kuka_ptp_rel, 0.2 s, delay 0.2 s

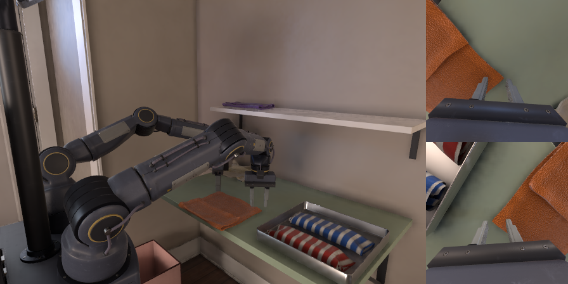R joints 2 69 22 44 -42 76 -24, 660 -144 37, -1 0 -100, -71 70 0, 39. L joints -5 72 18 42 -38 76 -20, 657 85 36, 0 0 -100, 70 71 0, 40. Torso joints 460. Base. Camera -90 -755 489, 63 74 -22, 76 -65 -1

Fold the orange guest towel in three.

R: PTP_REL {A1 0.07, A2 0.10, A3 -0.10, A4 0.38, A5 -0.03, A6 -0.43, A7 0.19}
L: PTP_REL {A1 0.08, A2 0.29, A3 -0.06, A4 -0.09, A5 -0.03, A6 -0.24, A7 -0.04}
